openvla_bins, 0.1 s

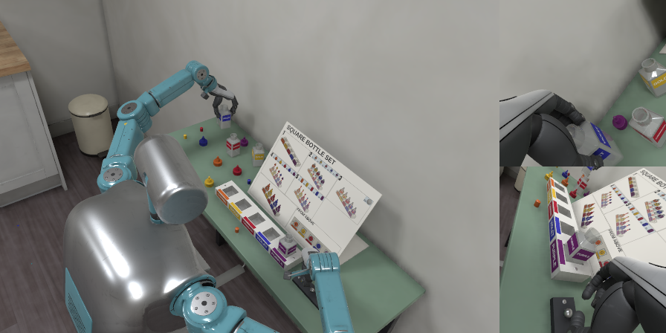R 163 321 1241, -6 75 66, 7 -66 75, 11, tips 18 28 106, 17 65 108, 6 43 74. L -99 -209 1665, -6 75 66, -91 23 -34, 37, tips 15 -21 124, 21 -73 125, 4 -73 125. Base. Camera 1092, 6 -75 -66

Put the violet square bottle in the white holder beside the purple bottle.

128 128 128 128 128 128 29 128 128 128 128 128 128 128 128 128 134 133 111 128 127 127 58 128 128 128 128 128 128 128 128 128 128 128 128
